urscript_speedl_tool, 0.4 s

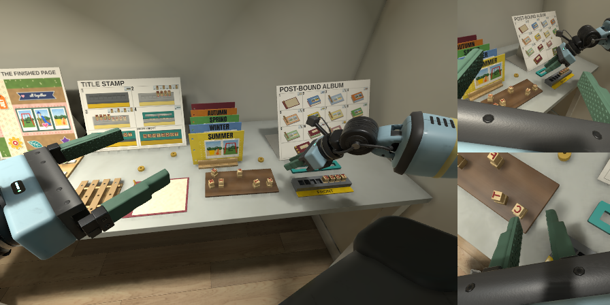R 201 408 437, -48 78 39, 63 1 78, 29. L -131 167 193, 65 7 76, 75 9 -65, 110. Base. Camera 1328, 0 64 77, 100 0 0

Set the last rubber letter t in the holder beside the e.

speedl(in_tool([0.037, -0.079, 0.083, -0.30, -0.04, 0.44]), a=5) # right
rq_move(188) # right
speedl(in_tool([0.000, 0.000, 0.000, 0.00, 0.00, 0.00]), a=5) # left
rq_move(0) # left
set_base([0.000, 0.000, 0.000])
